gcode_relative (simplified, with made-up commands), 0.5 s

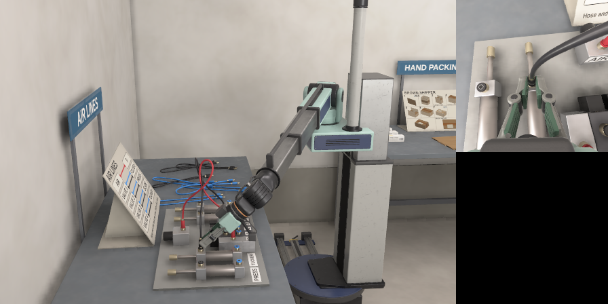R 632 865 901, 72 -5 -69, -6 -100 0, 12. Base. Camera 629 2213 1591, -5 -96 -28, -100 6 -1

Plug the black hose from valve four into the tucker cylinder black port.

G91 G1 X0.5 Y0.5 Z1.6 A0.0 B0.0 C0.0 S0.0
